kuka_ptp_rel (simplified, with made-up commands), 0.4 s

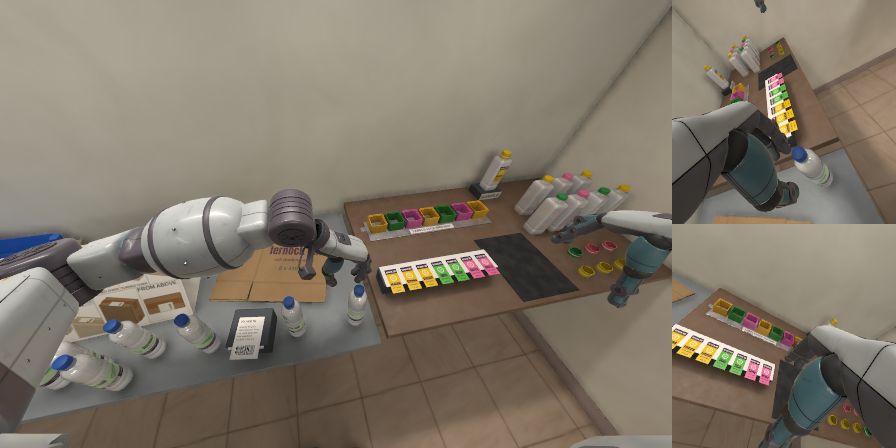R joints 23 139 -46 137 52 -7 70, 391 -505 1152, 0 0 -100, 100 0 0, 119, tips 21 -14 152, 30 130 154, 6 130 155. L joints 70 43 -73 132 61 -68 15, 442 -23 1016, -3 5 -100, -35 94 6, 44, tips 22 -26 153, 33 -90 155, 9 -90 155. Torso joints 549. Base. Head 0 46. Camera 135 0 1530, 70 0 -72, 0 -100 0

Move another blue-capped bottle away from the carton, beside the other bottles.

R: PTP_REL {A1 -0.03, A2 -0.01, A3 0.07, A4 0.01, A5 0.02, A6 -0.06, A7 0.01}
L: PTP_REL {A1 -1.04, A2 -3.84, A3 -0.25, A4 -0.30, A5 -4.50, A6 -0.26, A7 3.83}
L: GRIP(44.6)
